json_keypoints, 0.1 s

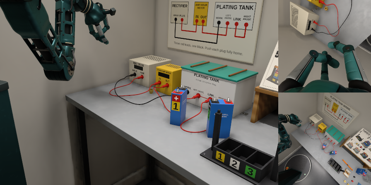R 538 18 271, 46 -13 -88, -75 47 -46, 30, tips 0 29 107, 17 10 152, -18 10 152. Base. Camera -404 -572 437, 85 39 -35, 42 -91 0
{"arm": {"points": [482.9, 33.9, 377.0, 556.5, 6.2, 283.0, 519.1, 29.3, 260.0], "thumb": [0.0, 29.3, 106.7], "index": [16.9, 9.8, 152.0], "middle": [-17.7, 10.2, 152.0]}, "base": [0.0, 0.0, 0.000]}

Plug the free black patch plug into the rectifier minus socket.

{"arm": {"points": [456.9, 31.6, 400.1, 530.5, 5.5, 305.7, 493.2, 29.0, 283.1], "index": [17.0, 9.9, 151.8], "middle": [-17.4, 10.4, 152.0]}, "base": [0.1, 0.0, 0.000]}
